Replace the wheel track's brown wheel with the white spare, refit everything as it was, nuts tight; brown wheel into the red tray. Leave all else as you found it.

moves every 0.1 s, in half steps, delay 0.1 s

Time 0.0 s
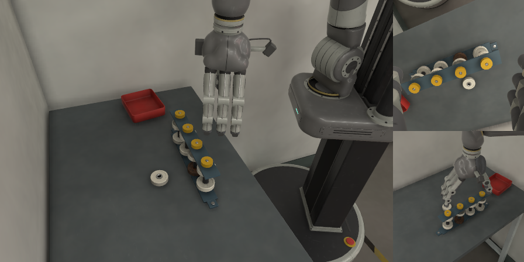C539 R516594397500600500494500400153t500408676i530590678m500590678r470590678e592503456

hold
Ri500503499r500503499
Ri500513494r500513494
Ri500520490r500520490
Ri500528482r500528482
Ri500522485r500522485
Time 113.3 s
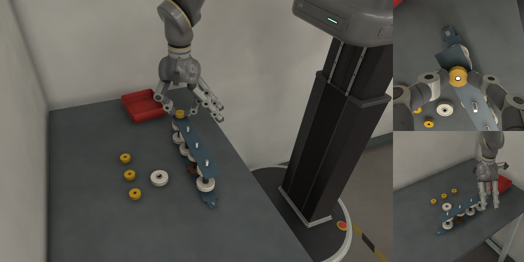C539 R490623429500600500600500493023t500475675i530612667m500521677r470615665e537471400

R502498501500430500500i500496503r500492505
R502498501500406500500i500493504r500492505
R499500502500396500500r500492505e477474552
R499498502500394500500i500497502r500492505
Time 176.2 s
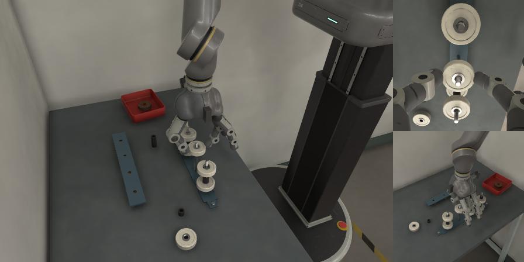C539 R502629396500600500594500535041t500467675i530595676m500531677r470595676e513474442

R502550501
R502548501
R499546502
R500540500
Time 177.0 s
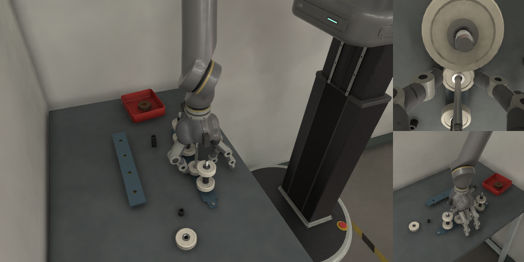C539 R502646396500600500594500535041t500467675i530595676m500531677r470595676e509486435

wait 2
Rt500507498m500489497
R500498500t500499500m500499500
Rt500498500m500501500
Rt500497500m500502500
R500498500t500497500m500503500
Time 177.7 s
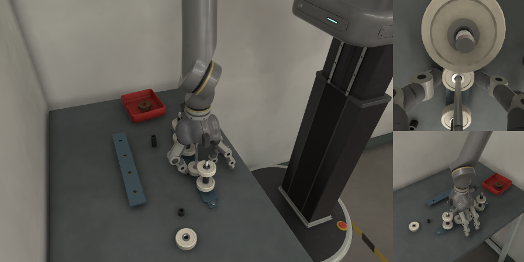C539 R502646396500600500594500535045t500464675i530595676m500533677r470595676e509486435

R500494500t500495500i500508496m500506500r500509496
R499480502t500495500i500515492r500516492
R499462502i500522487r500521488
R500438500i500519488r500519488
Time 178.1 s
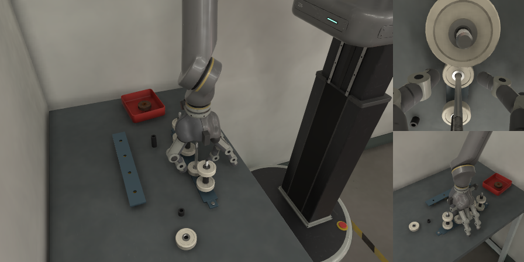C539 R502641396500600500594500535055t500460675i530608669m500538677r470609669e510482437

R500416500i500515490m500501501r500514489e517440546
R493406507500510500500t500499501i500509493r500509493e522436553
R482410517501526498500r500504496e525440553
R463436530499552497500r500505496e519458551
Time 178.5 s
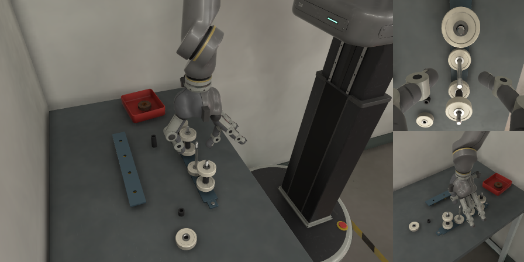C539 R500622398499600500597501526058t500459676i530623659m500539678r470621660e515468447

R444464544498578499500i500502498
R431484555500594500500
R428494557501600498500i500503497
R428498557500600500500
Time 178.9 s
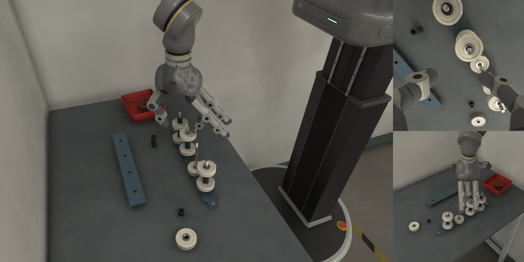C539 R486617409500600500591500460058t500458676i530622659m500539678r470625657e516465455

R426500559500598500500
R435514553500588500500
R447534544500574500500
R465560527502548501500
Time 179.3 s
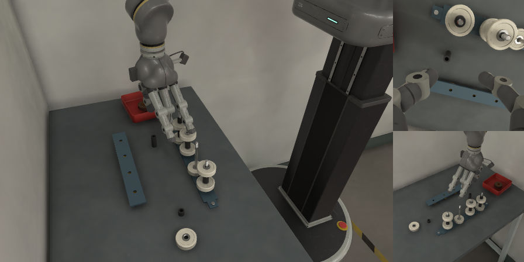C539 R472620420501600500545499411058t500458676i530622659m500539678r470625657e514470458

R484578513502522501500
R495570504
R499546502499500502500
R502520501
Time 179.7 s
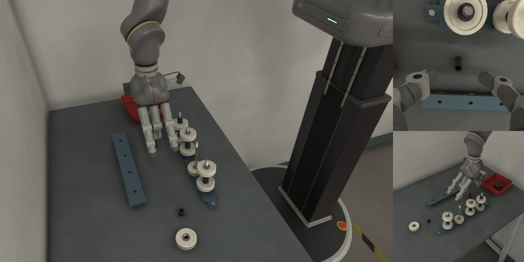C539 R470634422501600500535500406058t500458676i530622659m500539678r470625657e508481455

hold
R501500498
hold
Rt500505500i500502498m500495500
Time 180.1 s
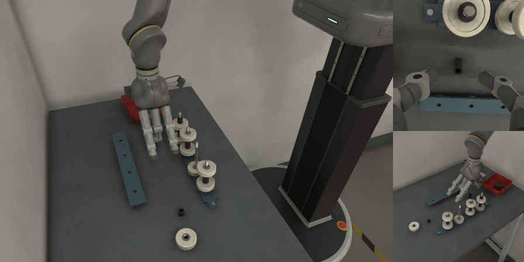C539 R470635422500600500535500406058t500458676i530622659m500539678r470625657e508481455

R500504500t500512500m500487500
R500510500t500512500
R501514498t500508500i500503497m500493500
R501514498t500505499i500502498m500493498r500498502
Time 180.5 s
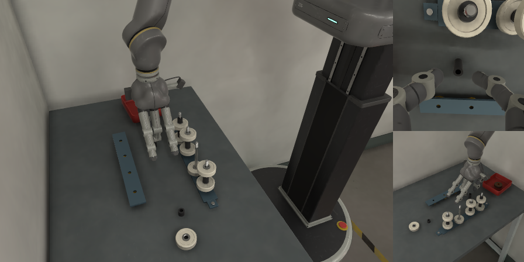C539 R470637422500600500535500406037t500468676i530621660m500528678r470625657e508482455

R500512500t500504500i500504497m500497500r500499500
R500512500t500504499i500503497m500494498r500499501
R500512500t500510497i500499500m500487496r500497503
R500512500t500502499i500502498m500497499r500503498
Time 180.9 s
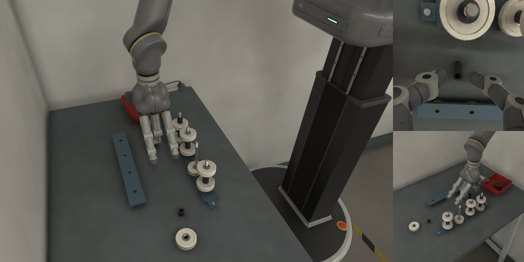C539 R470640422500600500535500406024t500474675i530622659m500521676r470622660e507485454

R500512500t500506498i500497502m500492498r500500499
R500514500t500497502i500503497m500507503r500503497
R500512500r500503497
R500510500r500503497
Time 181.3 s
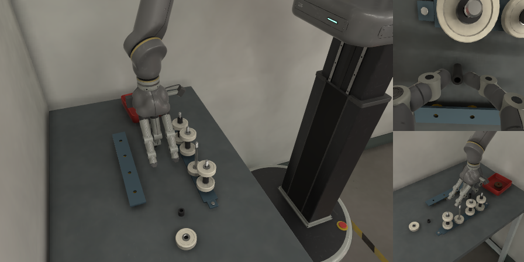C539 R470643422500600500535500406023t500475675i530623658m500521677r470621661e506487453

R500506500i500502499r500503497
Rr500505496
Rr500505496
hold
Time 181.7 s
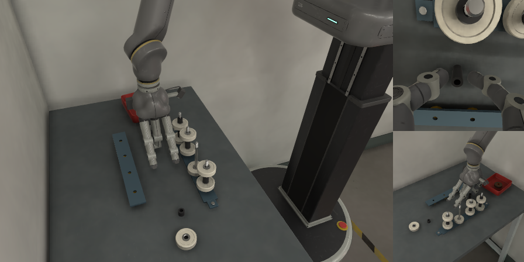C539 R470644422500600500535500406027t500474676i530626656m500523678r470622660e506488453

Rt500505500m500496500
Rt500508500m500493500
Rt500504499i500499501m500495499r500499500
Rt500503500i500499500m500497500r500500499
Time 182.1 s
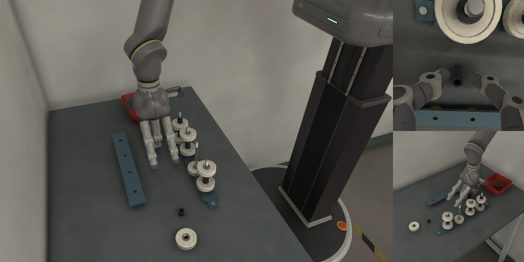C539 R470644422500600500535500406017t500479676i530625657m500519678r470624658e506488453

Rt500505500m500495500r500501499
hold
Rt500505500i500503497m500495500
Rt500503498i500504496m500494497r500498502
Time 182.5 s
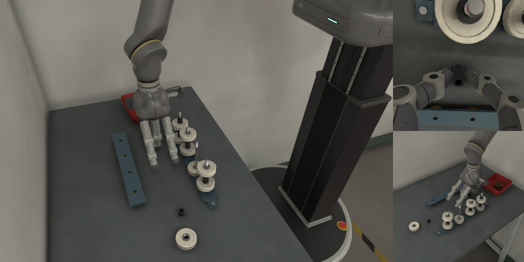C539 R470643422500600500535500406012t500481677i530619662m500517679r470625656e506488453

R502502501t500507496i500501499m500488494r500493506
Rt500511495i500497503m500482492r500493506
R500500500i500494505m500484493r500492506
Ri500494505m500484493r500492506
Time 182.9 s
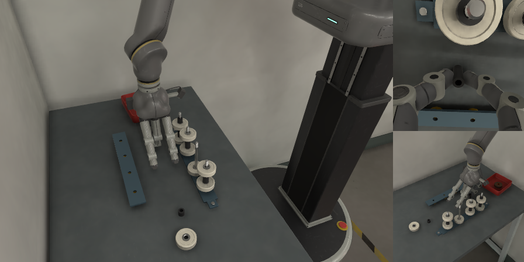C539 R470644422500600500535500406010t500482675i530617664m500515677r470619661e506488453

R500496500i500493505r500492506
R500482500r500492505
R500462500i500496503r500492505
R500434500i500496502r500492505
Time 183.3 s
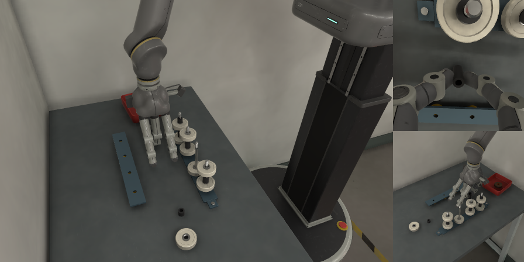C539 R470639422500600500535500407010t500482675i530609669m500515677r470608669e507484454

R503412499500498500500r500492505
R511404491500484500500i500499501r500492505
R525408481501466498500i500495502r500492504
R545430463501438498500
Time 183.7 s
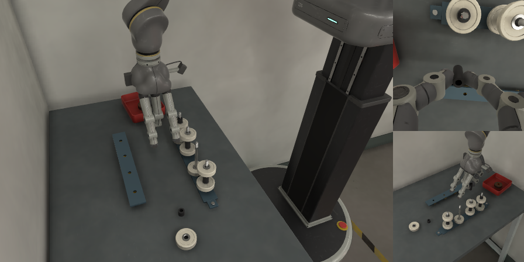C539 R473619420500600500547500412010t500482675i530606671m500515677r470599674e514469457

R565454447501412498500i500497502
R574468441500400500500i500495502r500497501
R575474439500398500500e513480495
R575476439501396498500i500497501
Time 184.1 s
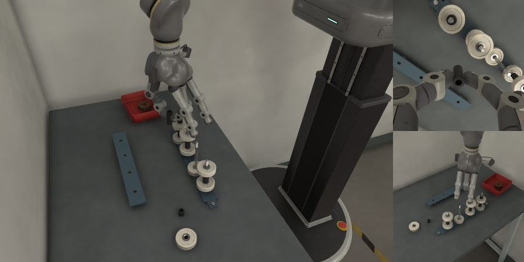C539 R486612409499600500590500457010t500482675i530600674m500515677r470595676e518462456

R571480442501400498500i500496501
R560496451500418500500
R546514464498438499500
R526528479499464497500
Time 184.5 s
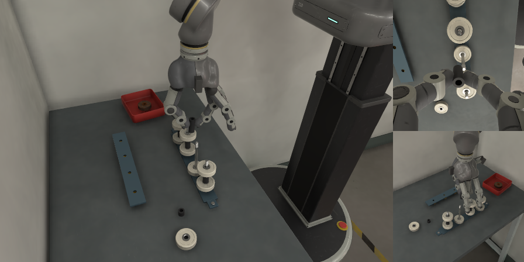C539 R501610397500600500596500529010t500482675i530595676m500515677r470594676e520461452

R507534493498488499500
R501524498500498500500
R500506500500500500500
hold
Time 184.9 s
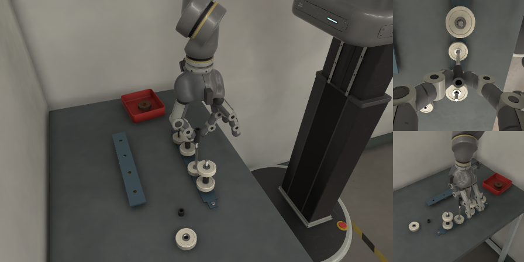C539 R502615396500600500594500535010t500482675i530594676m500515677r470594676e518464449

hold
hold
R502504501
R502508501
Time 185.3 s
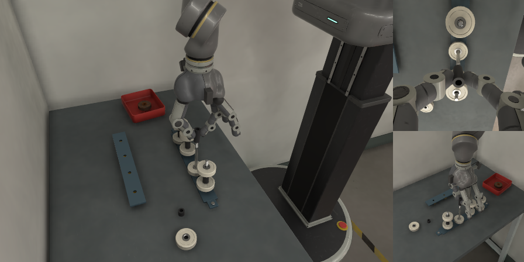C539 R502615396500600500594500535010t500482675i530594676m500515677r470594676e518464449

R500508500
R500508500
R500510500
R500510500
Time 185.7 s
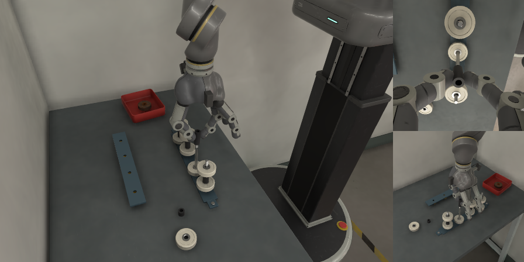C539 R502617396500600500594500535010t500482675i530594676m500515677r470594676e517466448

R500510500
R501510503
R501508503
R500508500
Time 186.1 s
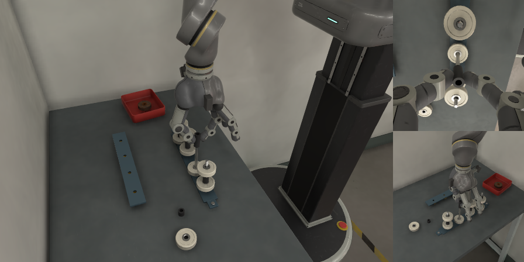C539 R502619396500600500594500535010t500482675i530594676m500515677r470594676e516467448

R501510498
R500510500
R500506500
hold
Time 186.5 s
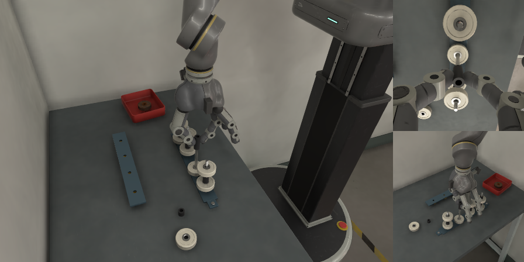C539 R502621396500600500594500535010t500482675i530594676m500515677r470594676e515468447

hold
R500514500
R500532500
R500546500
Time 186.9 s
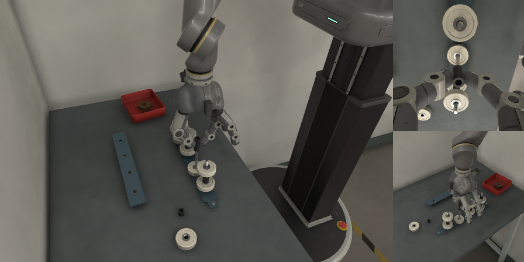C539 R502625396500600500594500535010t500482675i530594676m500515677r470594676e514471445

R500552500
R500550500
R500546500
R499534502
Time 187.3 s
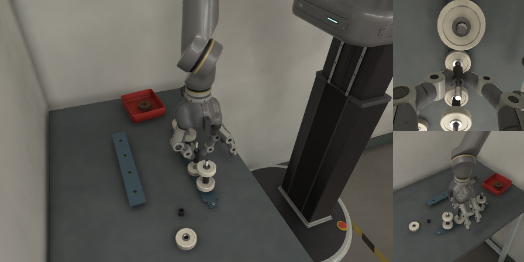C539 R502636396500600500594499535010t500482675i530594676m500515677r470594676e511479440

R500522500
hold
R500502500
hold
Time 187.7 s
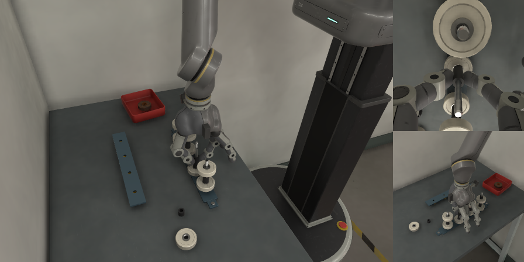C539 R502639396500600500594500535010t500482675i530594676m500515677r470594676e510481439

hold
R500500500t500508497m500488496
R500498500t500503499m500496499
Rt500499500m500501500
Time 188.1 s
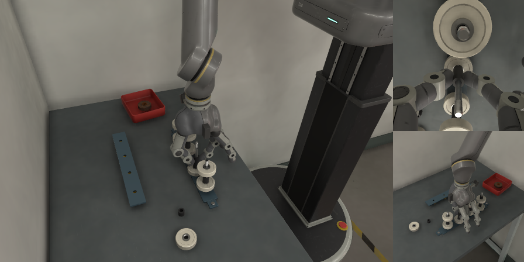C539 R502638396500600500594500535010t500482675i530594676m500515678r470594676e510481439

Rt500498500m500502500
R500498500t500496500m500503499
R500494500t500496500m500504500
R500482500t500487500i500514493m500512500r500514492
R500466500t500480500i500520489m500520501r500520489
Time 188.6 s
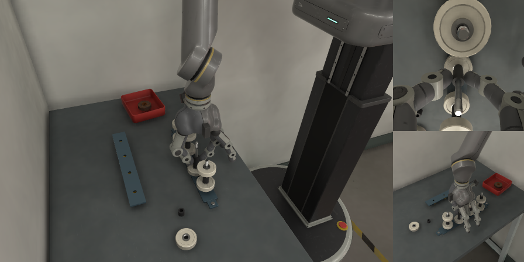C539 R502638396500600500594500535017t500479676i530594676m500519677r470594676e510480439

R500440500r500522487e516458530
R500420500i500517488m500512500r500514490e522446539
R499410497i500512491r500512491e528440538
R499414487i500509493e528446531
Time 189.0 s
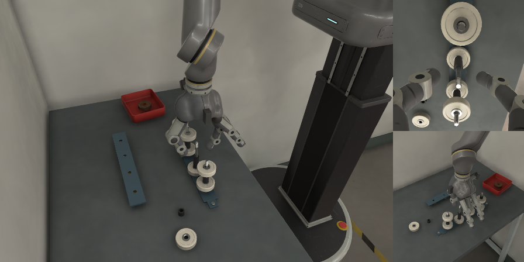C539 R502625396500600500594500535053t500461676i530614665m500537678r470616664e514471445

R497440462i500505496r500506495e517472507
R494470438
R492502420
R491526410i500501499
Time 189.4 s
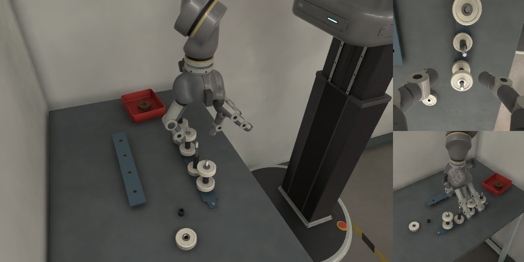C539 R501612386500600500594500535057t500459676i530624658m500539678r470621660e517467443

R491536410r500503497
R491536410r500503497
R491534410
R491536410r500503497
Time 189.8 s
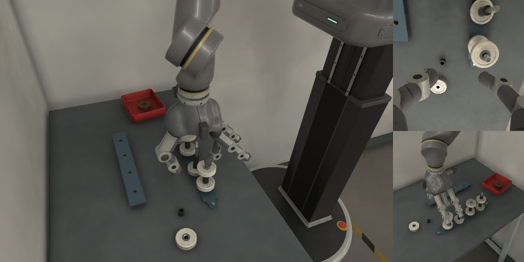C539 R499620365501600501594499535057t500459676i530625657m500539678r470619662e514479428

R492540412r500503497
R493548418r500503497
R493560435r500507494
R495568458
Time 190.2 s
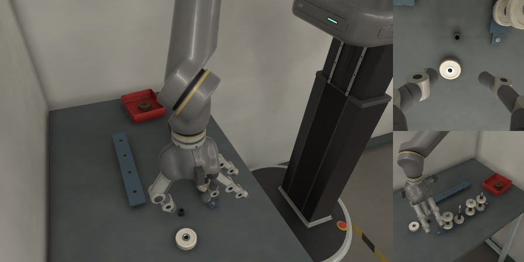C539 R497630347501600501594499535057t500459676i530625657m500539678r470617663e514495415

R496558481r500507494
R499542494
R500520500
hold
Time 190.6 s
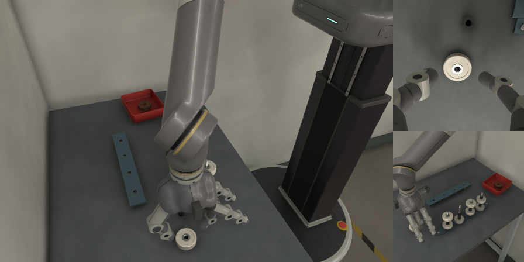C539 R497640342501600501594499535058t500459676i530625657m500539678r470624657e515503411

hold
hold
R498512499
R498526499e497522501
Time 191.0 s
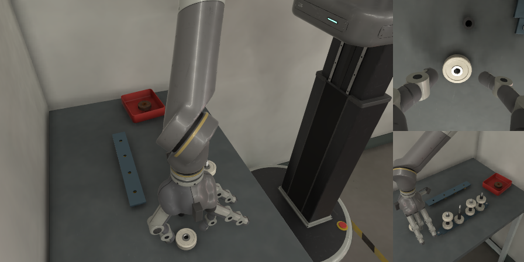C539 R497641343500600500594500535058t500459676i530625657m500539678r470625657e515504410

R500528500e497526498
R499522502e498518499
R500512500
hold
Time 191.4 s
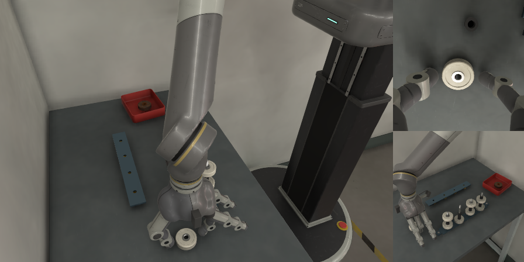C539 R497647343500600500594500535058t500459676i530625657m500539678r470625657e514508410

R500500500
hold
Rt500504500m500496500
Rt500511500m500489500
Rt500506499i500498502m500492499r500499501
Rt500512498i500493506m500483496r500495504
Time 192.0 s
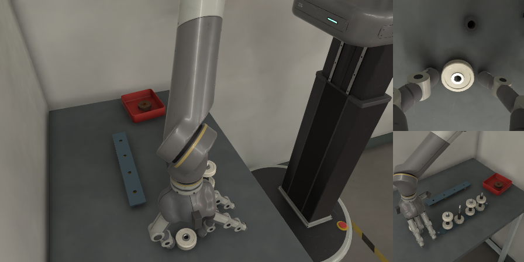C539 R497647342500600500594500535047t500464676i530625657m500534678r470625657e514508410

Rt500515496m500478493r500491507
Ri500492506r500492507
Rt500516496i500492506m500478494r500492506
Ri500492506r500492506
